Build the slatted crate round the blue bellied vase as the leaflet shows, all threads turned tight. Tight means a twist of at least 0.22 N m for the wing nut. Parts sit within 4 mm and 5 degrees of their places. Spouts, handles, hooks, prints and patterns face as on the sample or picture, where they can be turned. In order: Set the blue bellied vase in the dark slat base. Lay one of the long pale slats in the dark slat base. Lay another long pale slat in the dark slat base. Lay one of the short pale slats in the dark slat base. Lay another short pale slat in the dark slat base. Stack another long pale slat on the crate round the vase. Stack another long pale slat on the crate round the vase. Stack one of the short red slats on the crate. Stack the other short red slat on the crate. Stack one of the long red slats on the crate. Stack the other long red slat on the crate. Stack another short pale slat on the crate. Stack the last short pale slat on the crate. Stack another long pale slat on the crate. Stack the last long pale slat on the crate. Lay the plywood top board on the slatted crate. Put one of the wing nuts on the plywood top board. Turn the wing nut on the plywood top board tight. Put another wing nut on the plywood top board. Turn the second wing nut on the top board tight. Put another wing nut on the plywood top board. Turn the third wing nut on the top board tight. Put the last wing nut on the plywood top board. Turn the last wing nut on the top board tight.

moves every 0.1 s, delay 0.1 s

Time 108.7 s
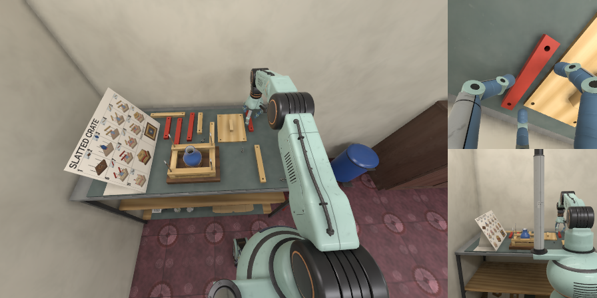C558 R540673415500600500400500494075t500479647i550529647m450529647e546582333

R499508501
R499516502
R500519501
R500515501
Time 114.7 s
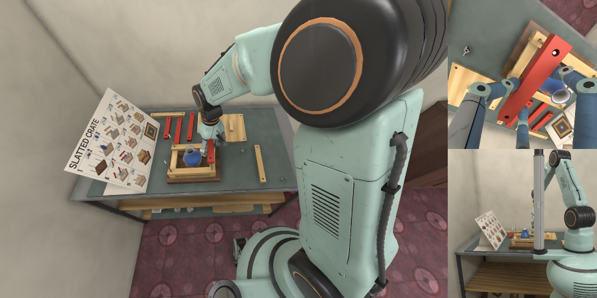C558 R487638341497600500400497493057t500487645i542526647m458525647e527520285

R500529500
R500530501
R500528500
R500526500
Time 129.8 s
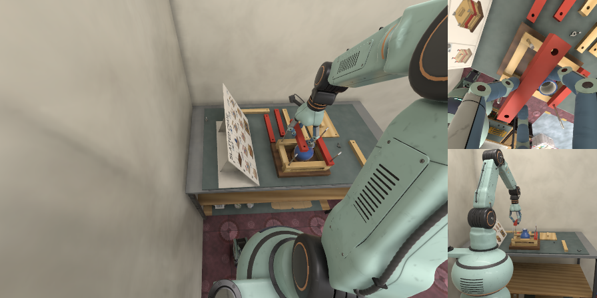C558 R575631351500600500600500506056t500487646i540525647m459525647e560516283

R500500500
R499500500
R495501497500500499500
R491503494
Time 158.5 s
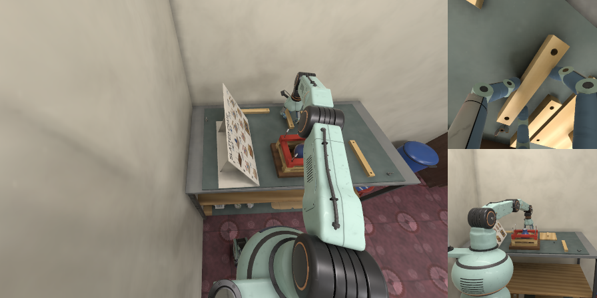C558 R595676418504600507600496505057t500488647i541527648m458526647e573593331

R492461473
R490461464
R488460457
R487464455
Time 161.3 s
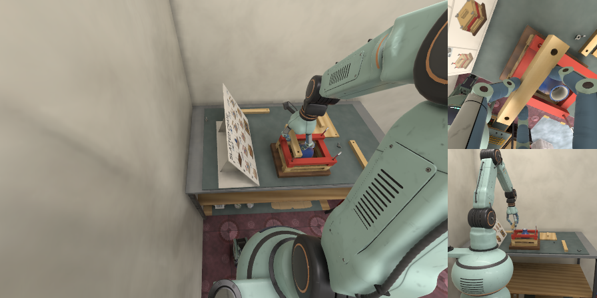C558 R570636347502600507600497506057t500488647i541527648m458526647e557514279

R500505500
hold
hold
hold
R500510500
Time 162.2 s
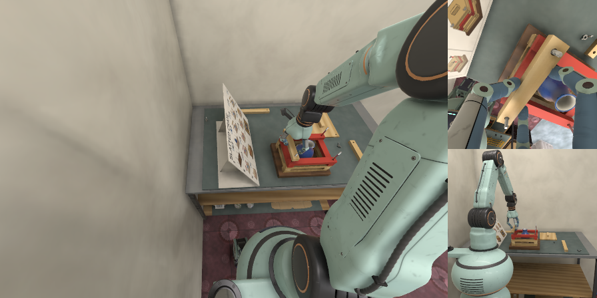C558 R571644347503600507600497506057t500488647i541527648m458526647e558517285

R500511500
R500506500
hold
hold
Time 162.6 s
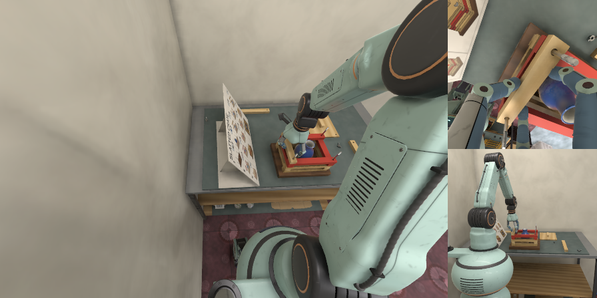C558 R570650347503600507600497506057t500489646i541527648m458526647e559519289

Rt500496499i507504500m493504500
hold
Ri508504500m493504500
Rt500496499i506503499m494503499
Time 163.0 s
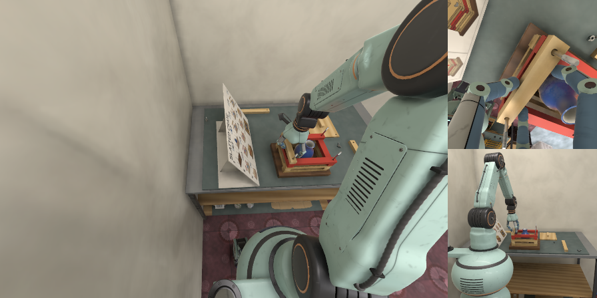C558 R570650347503600507600497506067t500486646i546530648m453529647e559519289

Rt500494501i503500500m497501500
Ri501499499m499500500
Rm500499500
hold
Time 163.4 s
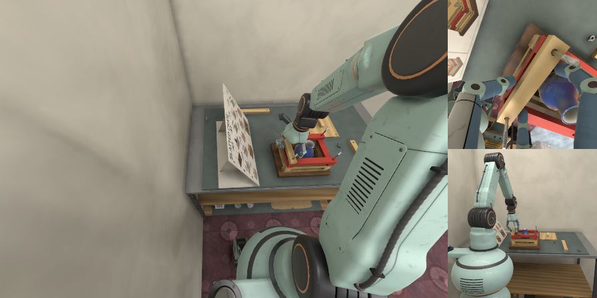C558 R570650347503600507600497506075t500480646i550530647m450530647e559519289

Ri500499500
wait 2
R500488500
R501474500500499500500
R505463499500494500500
R511459501500487500500
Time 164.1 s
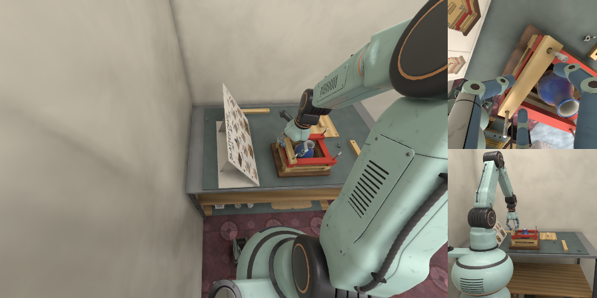C558 R570644347503600507600497507075t500479646i550529647m450529647e558517285

R523466506499477500500
R533477512498467500500
R535490518499462500500
R531502522499461499500
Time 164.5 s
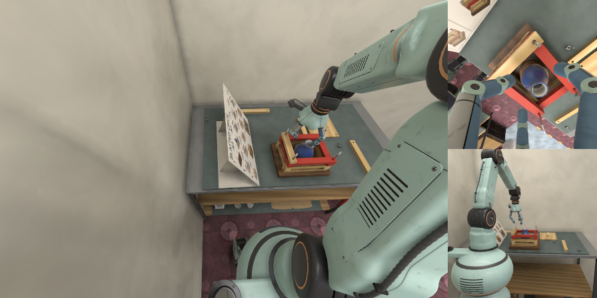C558 R580630350500600507592497539075t500479646i550529647m450529647e561514279

R526509526499461499500
R522513529499461499500
R518515530500461499500
R516515529500461499500
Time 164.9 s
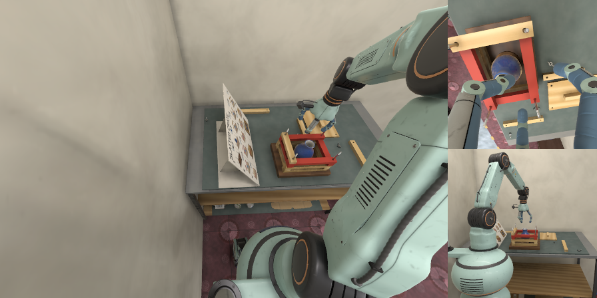C558 R591632361497600504554498584075t500479646i550529647m450529647e568521290

R514516530500461499500
R512515530500462499500
R512515529500461498500
R513515528500461498500
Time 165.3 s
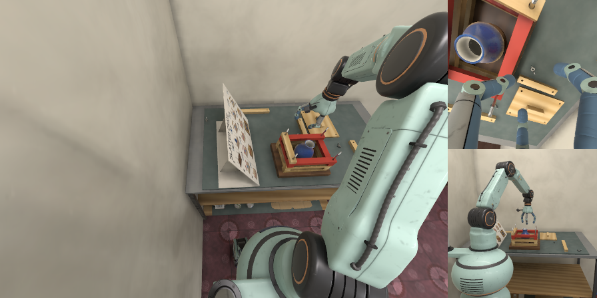C558 R598639374496600501499499600075t500479646i550529647m450529647e573533303

R514515526501462499500
R515515524501462499500
R516517522501461498500
R516520521501461499500
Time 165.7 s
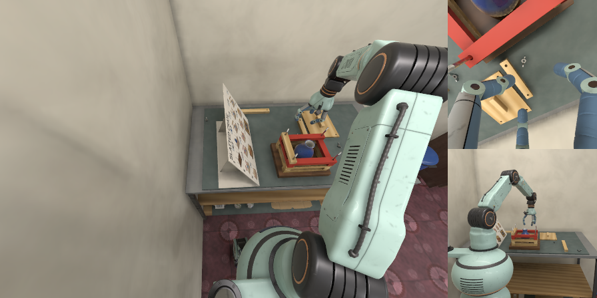C558 R604646386497600499443499582075t500479646i550529647m450529647e577545313

R516525520501462499500
R516530518501462499500
R515534516501463499500
R512537514502467499500
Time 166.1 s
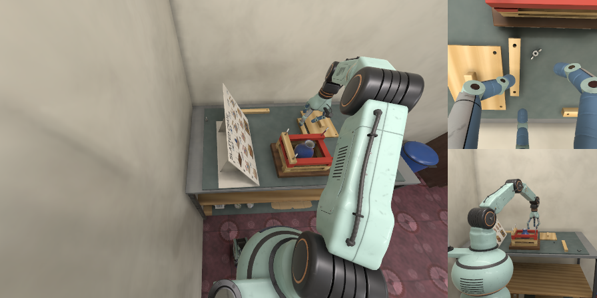C558 R611657394498600499407499537075t500479646i550529647m450529647e582560320

R508535510502475499500
R504527505501484499500
R502515502501492499500
R500505500
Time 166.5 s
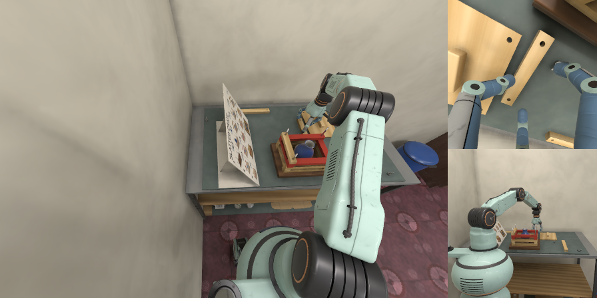C558 R615671399500600500400500498075t500479646i550529647m450529647e585574325

R500500500500500500500
R500500500
hold
R500501500
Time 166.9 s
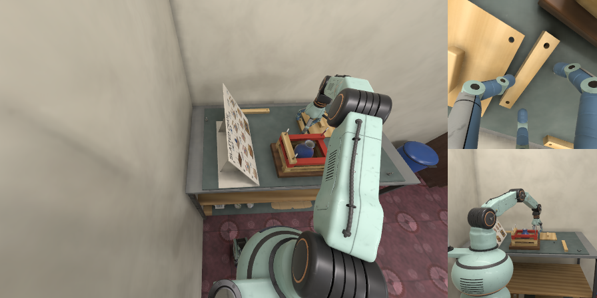C558 R615673399500600500400500496075t500479646i550529647m450529647e585575325

R499508500
R498515500
R499517500
R500514500
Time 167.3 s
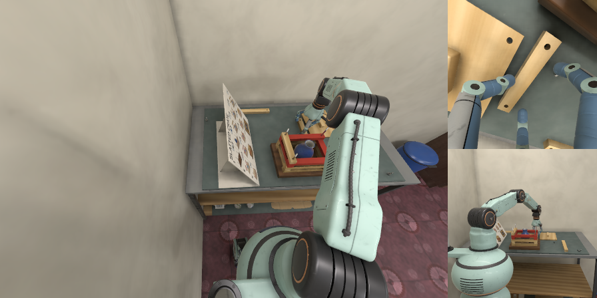C558 R614676399500600500400500496075t500479646i550529647m450529647e585577325

R500508500
hold
hold
R500500500
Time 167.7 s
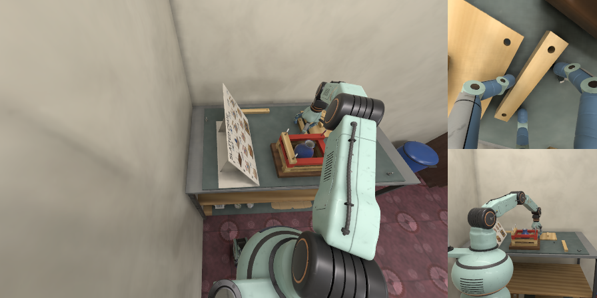C558 R614680399500600500400500496075t500479646i550529647m450529647e585580326

Rt500504501i493496500m507495500
Rt500508498
Rt500508498i493496500m507496500
Rt500510496i494496500m506497500
Rt500508497i494496500m506497500
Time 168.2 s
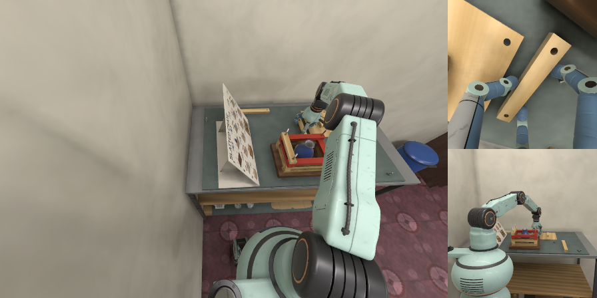C558 R614680399500600500400500496062t500485646i544526647m456525647e585580326

Rt500507498i494495500m505496500
hold
Ri497495499m502495500
Ri499496500m501496500
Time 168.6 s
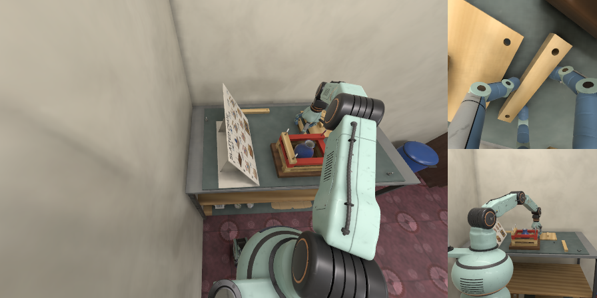C558 R614680399500600500400500496057t500488646i541525647m459526647e585579326

Rm500496500
Ri501496500
hold
hold
R500490500
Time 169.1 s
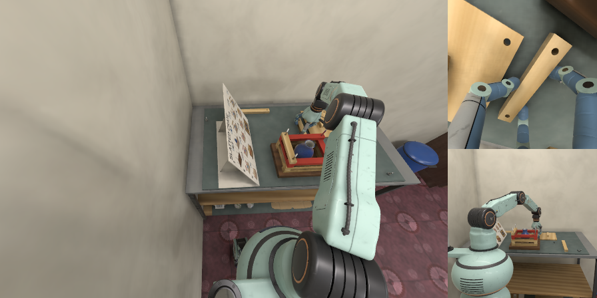C558 R614680399500600500400500496057t500487646i541525647m458526647e585579326

R500478500
R500466499
R500457498
R500449497
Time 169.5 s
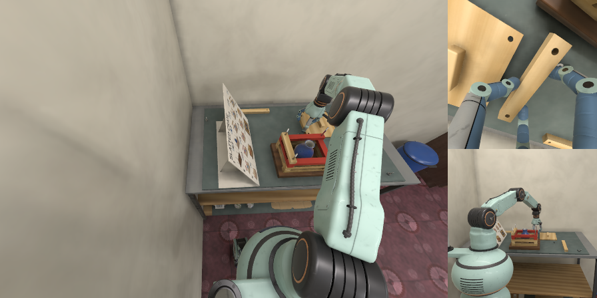C558 R614669399500600500400500496057t500487646i541525647m458526647e585574324

R500445495
R499444492
R499446489
R500447484
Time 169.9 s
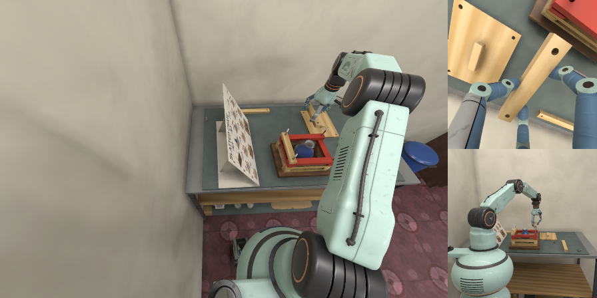C558 R614645396500600500400500497057t500487646i541525647m458526647e583559319

R500447479
R500452471500499500500
R500460464
R500471454500500501500
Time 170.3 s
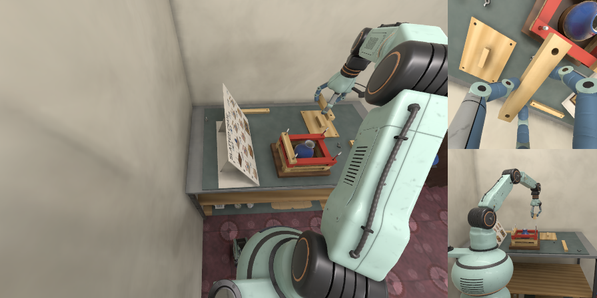C558 R614623385500600501400500496057t500487646i541525647m458526647e580542309

R499486449
R500501446
R500513447
R500522453
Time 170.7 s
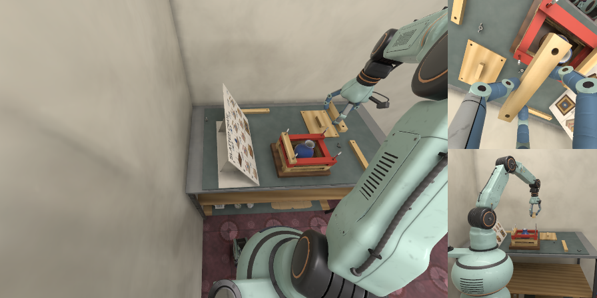C558 R614619363499600502400499496057t500487646i541525647m458526647e576525293

R500526461
R500525472
R500519484
R500511493
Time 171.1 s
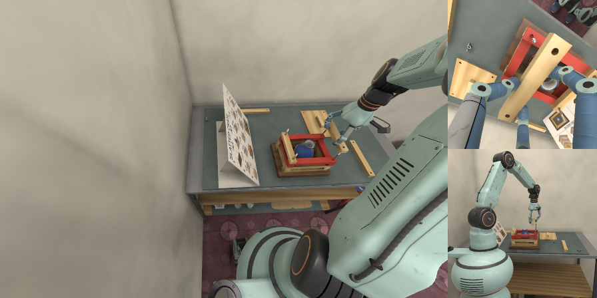C558 R614629348499600501400499496057t500487646i541525647m458526647e575520285

R500504498500499500500
hold
hold
R505501503
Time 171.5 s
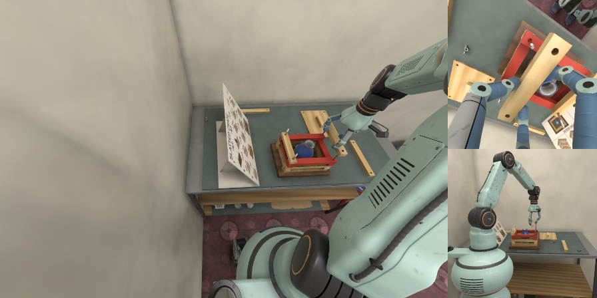C558 R614631347499600501400499495057t500487646i541525647m458526647e575520285

R509503506500500501500
R511504507
R510504506
R506505504
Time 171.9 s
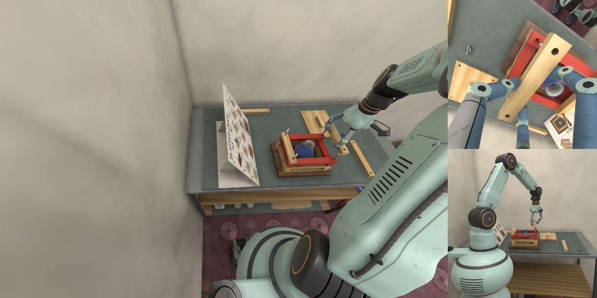C558 R618633349498600501400498495057t500487646i541525647m458526647e578522287

R501506501
R500506500
R500507500
R500508500
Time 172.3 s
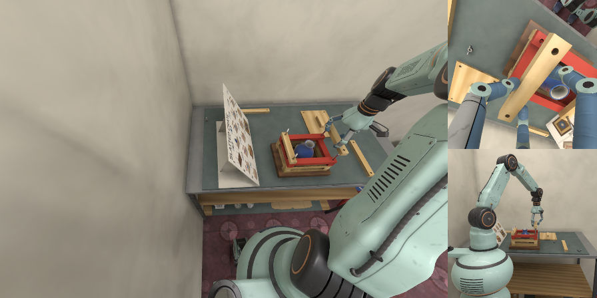C558 R619635350498600501400498495057t500487646i541525647m458526647e579524289

R500507500
R500504500
hold
hold
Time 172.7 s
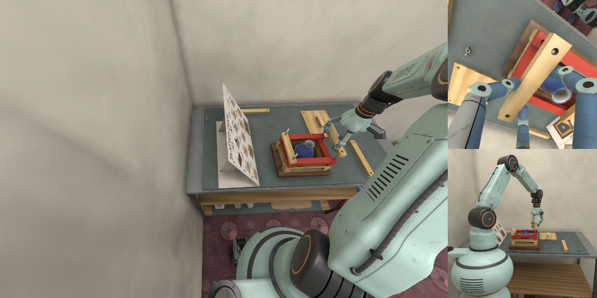C558 R619638350498600501400498495057t500487646i541525647m458526647e580524290

R500510500
R500520500500500501500
R500523501
R500522500
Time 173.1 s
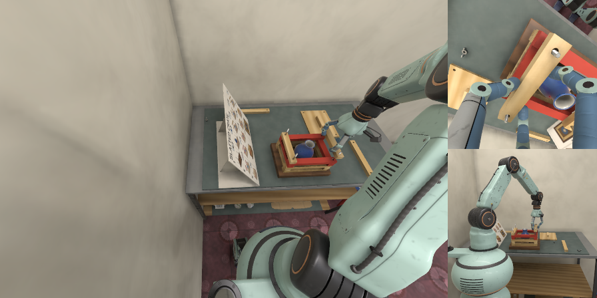C558 R619643350497600501400497495057t500487646i541525647m458526647e581526292

R500517500
R500512500
R500506500
hold
